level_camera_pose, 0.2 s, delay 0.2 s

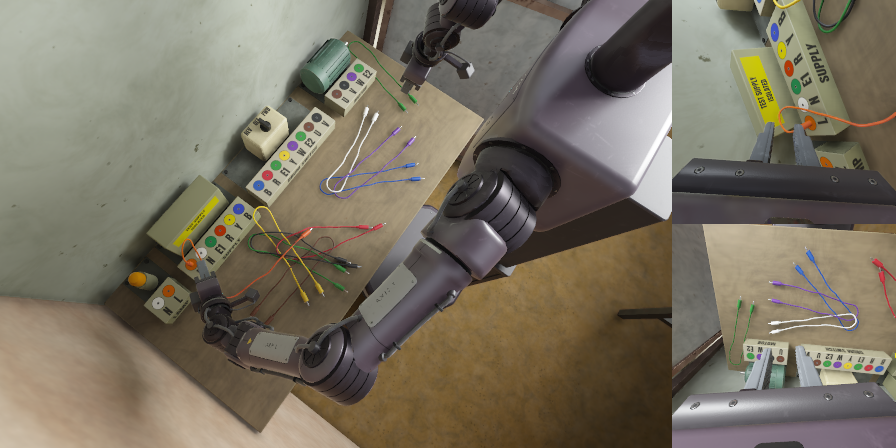R 213 794 559, -6 99 12, -46 8 -88, 30. L -287 974 131, -42 55 72, 6 81 -59, 24. Base. Camera 1939, 4 97 25, 100 -5 0
R553699390494599512454508412030 L428744283458555572506581441024 B500500500

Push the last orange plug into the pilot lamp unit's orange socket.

R553698390 L452736279472554579509584446024
